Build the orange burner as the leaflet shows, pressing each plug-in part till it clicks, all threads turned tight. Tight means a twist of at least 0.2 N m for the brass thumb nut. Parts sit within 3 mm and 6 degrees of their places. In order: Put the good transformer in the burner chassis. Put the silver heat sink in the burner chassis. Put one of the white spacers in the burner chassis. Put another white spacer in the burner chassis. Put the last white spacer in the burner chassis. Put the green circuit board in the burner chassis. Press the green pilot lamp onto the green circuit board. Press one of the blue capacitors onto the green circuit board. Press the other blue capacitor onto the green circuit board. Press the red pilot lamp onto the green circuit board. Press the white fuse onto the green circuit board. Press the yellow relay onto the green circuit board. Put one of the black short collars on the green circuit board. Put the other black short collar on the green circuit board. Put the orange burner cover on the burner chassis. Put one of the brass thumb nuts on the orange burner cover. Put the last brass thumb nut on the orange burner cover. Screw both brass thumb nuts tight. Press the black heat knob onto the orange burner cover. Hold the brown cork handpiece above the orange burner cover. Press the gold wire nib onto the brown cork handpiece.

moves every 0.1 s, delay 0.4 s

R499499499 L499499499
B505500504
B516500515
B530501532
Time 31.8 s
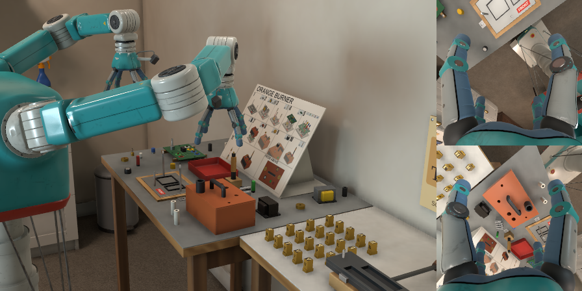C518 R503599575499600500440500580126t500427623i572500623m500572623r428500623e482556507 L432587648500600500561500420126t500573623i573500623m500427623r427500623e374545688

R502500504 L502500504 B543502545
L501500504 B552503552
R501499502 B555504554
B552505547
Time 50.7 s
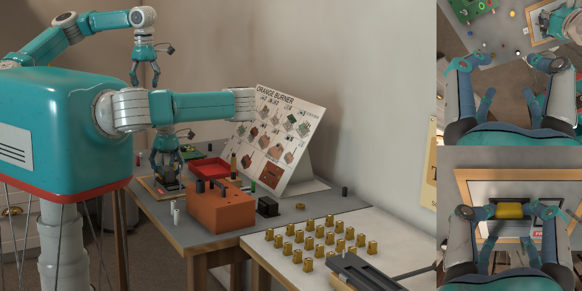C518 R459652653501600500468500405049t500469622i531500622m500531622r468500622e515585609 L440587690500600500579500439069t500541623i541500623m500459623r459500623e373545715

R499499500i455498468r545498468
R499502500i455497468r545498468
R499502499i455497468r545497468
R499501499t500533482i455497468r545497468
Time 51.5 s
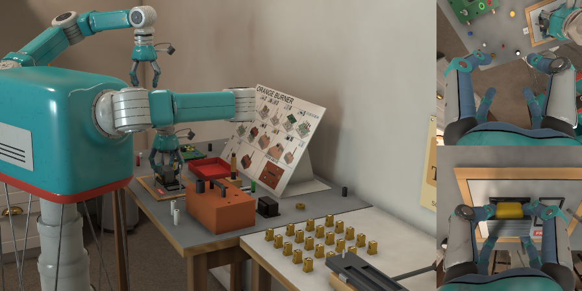C518 R459652653500600500468500405049t500469622i531500622m500531622r468500622e515586609 L440587690500600500579500439069t500541623i541500623m500459623r459500623e373545715

R500500498i455497468r545497468
R500497498i455497468r545497468
R500493499i455497468r545497468
R500493500i455497468r545497468
R501494501i455497468r545497468
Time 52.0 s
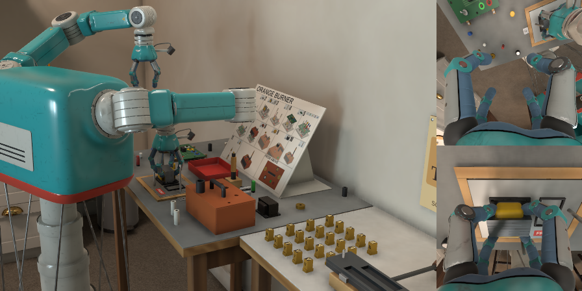C518 R459652653499600500468500405049t500469622i531500622m500531622r468500622e515586608 L440587690500600500579500439069t500541623i541500623m500459623r459500623e373545715

R501497500i455497468r545497468
R500500500i455497468r545497468
R499502499i455497468r545497468
R499502499i455497468r545497468e499501501
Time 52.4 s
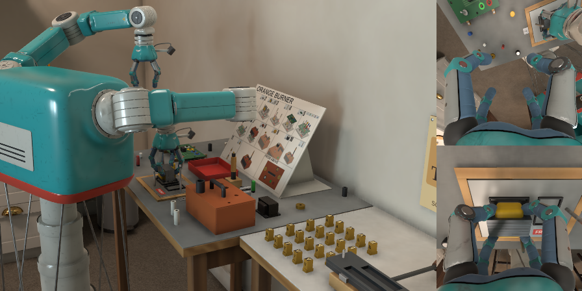C518 R459651653500600500468500405049t500469622i531500622m500531622r468500622e515585608 L440587690500600500579500439069t500541623i541500623m500459623r459500623e373545715

Ri455497468r545497468e499500501
Ri455497468r545497468
Ri455497468r545497468
Ri455497468r545497468
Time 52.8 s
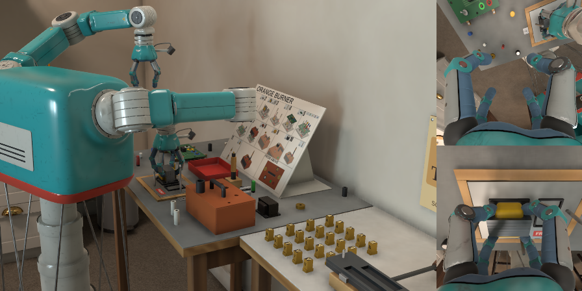C518 R460652654500600500468500405049t500469622i531500622m500531622r468500622e515585609 L440587690500600500579500439069t500541623i541500623m500459623r459500623e373545715

Ri455497468r545497468
R499497499i455497468r545497468
R499494499i455497468r545497468
R499494499i455497468r545497468
R499495498i455497468r545497468
R499497498i455497468r545497468
R500499499i455497468r545497468
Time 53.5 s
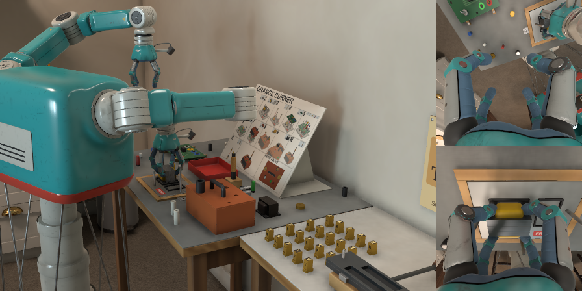C518 R460651653500600499468499405049t500469622i531500622m500531622r468500622e515585609 L440587690500600500579500439069t500541623i541500623m500459623r459500623e373545715

R500502499i455497468r545497468
R499502499i455497468r545497468
R499501499i455497468r545497468
Ri455497468r545497468
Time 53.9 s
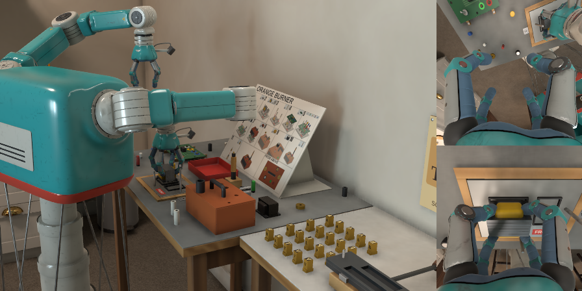C518 R459651653500600500468500405049t500469622i531500622m500531622r468500622e515585608 L440587690500600500579500439069t500541623i541500623m500459623r459500623e373545715

Ri455497468r545497468
R499501499i455497468r545497468
Ri455497468r545497468
R499497499i455497468r545497468
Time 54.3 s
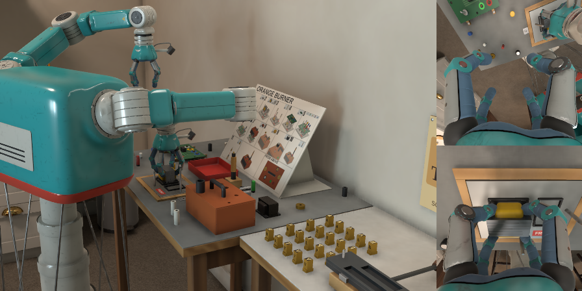C518 R460652653500600499468499405049t500469622i531500622m500531622r468500622e515585609 L440587690500600500579500439069t500541623i541500623m500459623r459500623e373545715

R499494499i455497468r545497468
R500494500i455497468r545497468
R501495500i455497468r545497468
R500497500i455497468r545497468
R500499500i455497468r545497468
R499502499i455497468r545497468
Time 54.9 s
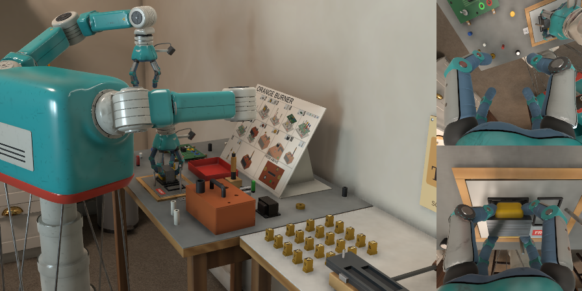C518 R460651653500600499468499405049t500469622i531500622m500531622r468500622e515585609 L440587690500600500579500439069t500541623i541500623m500459623r459500623e373545715

R499502499i455497468r545497468
R499501499i455497468r545497468
Ri455497468r545497468
Ri455497468r545497468
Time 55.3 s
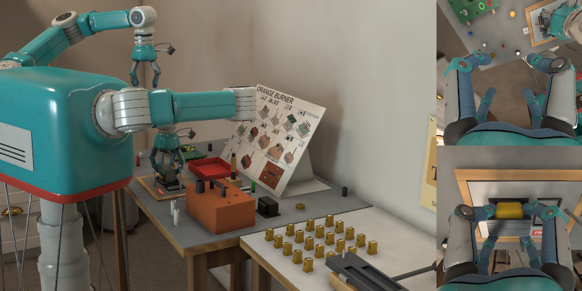C518 R460651653500600500468500405049t500469622i531500622m500531622r468500622e515585608 L440587690500600500579500439069t500541623i541500623m500459623r459500623e373545715

Ri455497468r545497468
R500500499i455497468r545497468
R499496499t500533483i455497469r545497469
R498491500i455497468r545497468
